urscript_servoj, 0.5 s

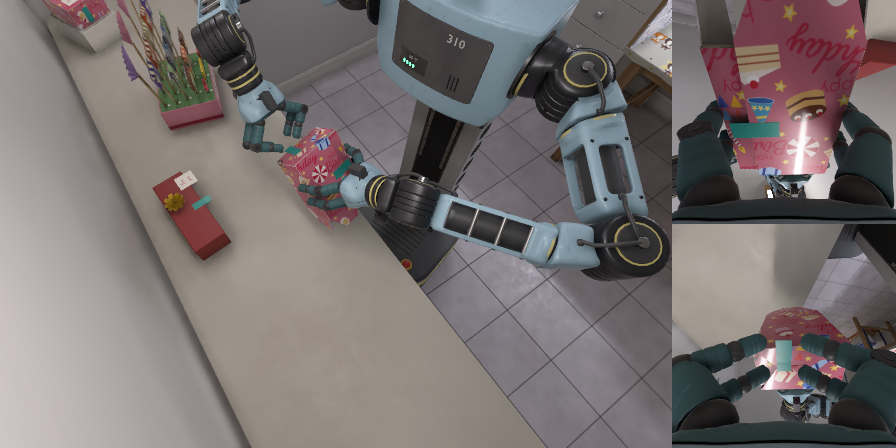R joints 79 63 -67 118 -69 77 57, 414 -125 1086, -1 54 -84, -100 3 3, 28, tips 19 -22 109, 19 22 109, -19 22 109, -19 -22 109. L joints 72 51 -80 121 -71 38 53, 395 -32 1053, 0 -87 -50, 100 0 0, 111, tips 19 61 130, 19 -67 130, -19 -66 131, -19 61 131. Torso joints 729. Base. Camera 683 261 1680, -31 -30 -90, -67 75 -2
servoj([1.3799, 1.0929, -1.1769, 2.0575, -1.2061, 1.3463, 0.9909]) # right
rq_move(190) # right
set_thumb([0.019, -0.022, 0.109]) # right
set_index([0.019, 0.022, 0.109]) # right
set_middle([-0.019, 0.022, 0.109]) # right
set_ring([-0.019, -0.022, 0.109]) # right
servoj([1.2515, 0.8945, -1.4014, 2.1097, -1.2358, 0.6617, 0.9269]) # left
rq_move(1) # left
set_thumb([0.019, 0.061, 0.130]) # left
set_index([0.019, -0.067, 0.130]) # left
set_middle([-0.019, -0.066, 0.131]) # left
set_ring([-0.019, 0.061, 0.131]) # left
set_torso([0.729])
set_base([0.000, 0.000, 0.0000])

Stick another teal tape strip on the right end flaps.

servoj([1.3563, 1.0788, -1.1973, 2.0714, -1.2494, 1.3115, 1.0012]) # right
rq_move(191) # right
set_thumb([0.019, -0.023, 0.109]) # right
servoj([1.2511, 0.8954, -1.4006, 2.1106, -1.2346, 0.6612, 0.9261]) # left
rq_move(35) # left
set_thumb([0.019, 0.037, 0.134]) # left
set_index([0.017, -0.032, 0.136]) # left
set_middle([-0.021, -0.028, 0.137]) # left
set_ring([-0.020, 0.029, 0.134]) # left
set_base([0.000, 0.000, 0.0001])
